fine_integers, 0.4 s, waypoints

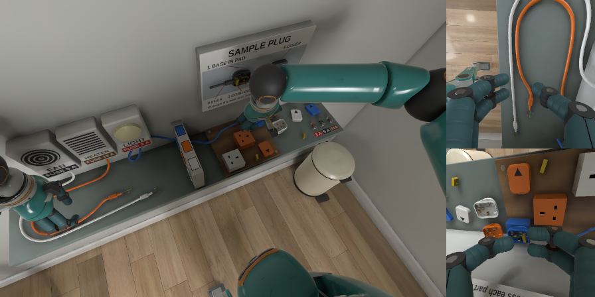R 524 -165 109, 24 -23 -94, -1 97 -24, 15, tips 0 -17 129, 12 16 130, -12 16 130. L 445 376 87, 0 0 -100, 100 5 0, 30, tips 0 24 146, 12 -23 147, -12 -23 147. Base. Camera 212 94 633, 43 -21 -88, -35 -93 5
52419,-16482,10856,-516,28799,-3496,1524,0,-1667,12932,1152,1571,13016,-1151,1562,13023,44521,37617,8749,-21590,-22798,71,2979,0,2399,14561,1151,-2320,14682,-1151,-2260,14693,0,0,0

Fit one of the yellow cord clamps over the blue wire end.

58361,-17220,5005,-1191,29556,-174,1496,0,-1637,12930,1152,1594,13004,-1151,1587,13012,44550,37567,8755,-21586,-22793,68,3026,0,2368,14593,1152,-2330,14676,-1151,-2341,14686,1,-2,0
